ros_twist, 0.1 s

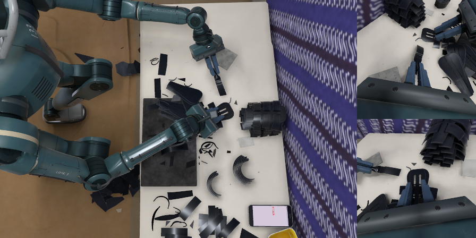R 624 -27 19, 62 46 -64, 56 -83 -6, 24. L 619 130 43, 31 -61 -73, -91 -41 -4, 8. Camera 507 -448 1279, -2 31 -95, 100 -2 -2

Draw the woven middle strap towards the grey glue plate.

right_twist: {linear: {x: 0.002, y: 0.006, z: 0.053}, angular: {x: 0.00, y: 0.00, z: 0.00}}
right_gripper: {position: 0.028}
left_twist: {linear: {x: 0.021, y: 0.135, z: 0.082}, angular: {x: -0.19, y: -0.01, z: 0.02}}
left_gripper: {position: 0.006}
